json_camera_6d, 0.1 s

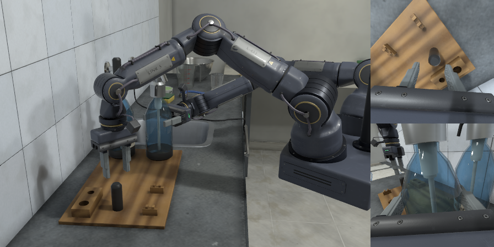R -101 -12 1372, -69 26 -67, -72 -22 66, 95. L -183 123 1053, 1 94 33, -77 22 -60, 50. Base. Camera 587, 0 -95 -33
{"right": {"position": [-0.101, -0.012, 1.372], "rotation": [-0.025, -0.940, -0.341, -0.720, -0.220, 0.658], "gripper": 0.095}, "left": {"position": [-0.183, 0.123, 1.053], "rotation": [0.639, 0.248, -0.729, -0.769, 0.218, -0.600], "gripper": 0.050}, "base": [0.000, 0.000, 0.000]}

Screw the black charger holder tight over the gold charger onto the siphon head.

{"right": {"position": [-0.100, -0.005, 1.374], "rotation": [-0.025, -0.936, -0.351, -0.722, -0.226, 0.655], "gripper": 0.080}, "left": {"position": [-0.183, 0.130, 1.050], "rotation": [0.652, 0.246, -0.717, -0.758, 0.220, -0.614], "gripper": 0.050}, "base": [0.000, 0.000, 0.000]}
